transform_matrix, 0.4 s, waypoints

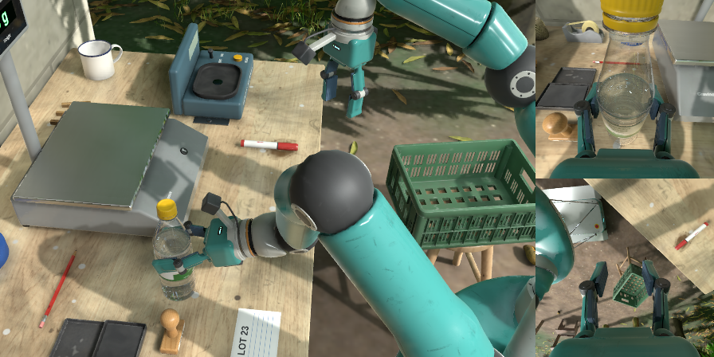R 489 32 304, 0 0 -100, 100 -4 0, 50. L 545 369 108, 66 68 -31, 72 -70 0, 59. Camera -55 647 856, 57 -47 -67, -63 -78 2
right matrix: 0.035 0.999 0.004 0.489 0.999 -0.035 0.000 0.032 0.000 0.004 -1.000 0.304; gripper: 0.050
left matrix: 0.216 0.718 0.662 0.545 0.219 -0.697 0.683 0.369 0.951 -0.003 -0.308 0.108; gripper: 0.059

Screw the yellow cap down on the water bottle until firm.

left matrix: 0.217 0.718 0.662 0.543 0.220 -0.697 0.683 0.368 0.951 -0.003 -0.309 0.107; gripper: 0.096
